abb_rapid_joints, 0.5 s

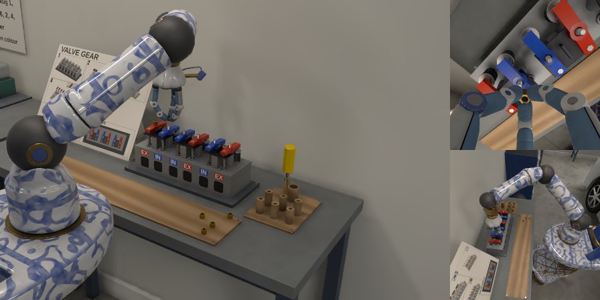R joints 36 56 75 88 -54 79 -153, 563 59 173, -1 0 -100, -96 -27 1, 7, tips 0 -12 146, 10 5 146, -10 6 146. Torso joints 554. Base. Camera -567 -798 737, 78 46 -43, 52 -85 4
MoveAbsJ [36.2,55.9,74.5,87.9,-54.3,78.7,-152.7], vmax, fine, tool0;
g_MoveTo 6.9;
Set_thumb [0.0,-11.5,146.1];
Set_index [9.8,5.4,145.9];
Set_middle [-10.1,5.8,146.0];
Set_torso [553.5];
Set_base [0.0,0.0,0.0];

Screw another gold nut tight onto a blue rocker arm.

MoveAbsJ [35.1,57.6,74.5,87.8,-56.2,78.0,-154.9], vmax, fine, tool0;
g_MoveTo 0.0;
Set_thumb [0.0,-1.8,141.0];
Set_index [-1.5,-2.1,138.8];
Set_middle [2.4,-1.6,138.0];
Set_base [0.2,0.0,0.0];
